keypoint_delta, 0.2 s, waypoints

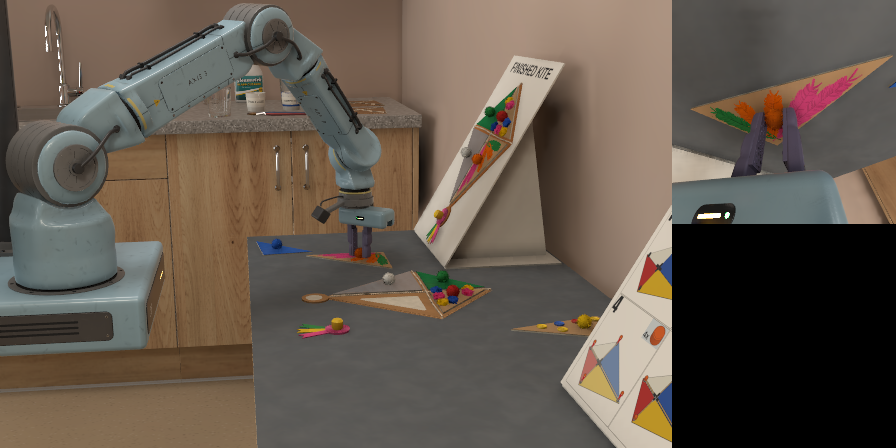R 33 454 1695, 0 100 0, -83 0 56, 19. Camera 1234, 0 23 97, 100 1 0

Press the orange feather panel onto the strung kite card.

R499488500486499510517499488
